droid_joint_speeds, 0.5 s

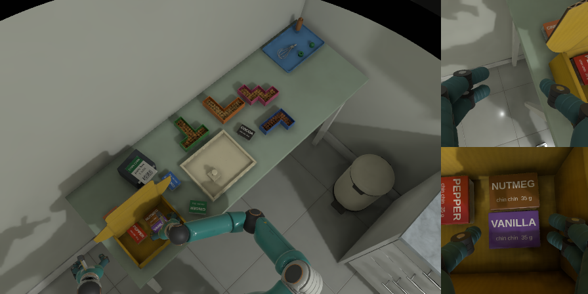R joints 61 26 -43 101 28 -97 150, 544 -58 59, 47 1 -88, 0 -100 -1, 78, tips 0 -48 146, 12 47 147, -12 47 147. L joints 53 48 -19 104 50 -86 111, 596 225 153, 55 -19 -82, -33 -94 0, 58, tips 0 39 146, 12 -37 147, -12 -37 147. Torso joints 462. Base. Camera 162 94 1714, 26 -31 -91, -68 -73 5

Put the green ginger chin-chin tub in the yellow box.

[0.02, 0.32, 0.24, 0.36, 0.47, -0.05, -0.44, 0.41, 0.000, 0.001, 0.000, 0.000, -0.007, 0.000, 0.000, -0.005, 0.000, 0.00, 0.00, 0.00, 0.00, 0.00, 0.00, 0.00, 0.53, 0.000, 0.000, 0.000, 0.000, 0.000, 0.000, 0.000, 0.000, 0.000, 0.000, 0.000, 0.000, 0.000]
